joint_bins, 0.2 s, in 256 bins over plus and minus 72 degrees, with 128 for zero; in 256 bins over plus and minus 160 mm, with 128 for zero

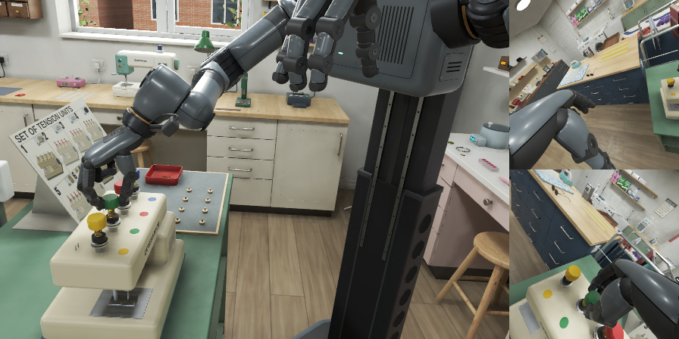R joints 40 32 -51 88 16 -77 73, 659 -125 252, 0 1 -100, 95 -30 0, 22, tips 16 28 123, 25 66 124, 6 66 125, -13 42 57. L joints 37 67 -12 127 61 -95 48, 548 258 542, 0 0 -100, -100 0 0, 96, tips 17 13 122, 29 -106 123, 6 -107 125, -18 -107 121. Torso joints 865. Camera 857 515 597, -59 -70 -40, -78 62 6

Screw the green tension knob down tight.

134 113 130 111 120 105 159 18 128 128 128 128 128 128 128 128 128 128 128 128 128 128 128 128 128 128 128 255 128 128 128 128 128 128 128 128 128 128 128 128 128
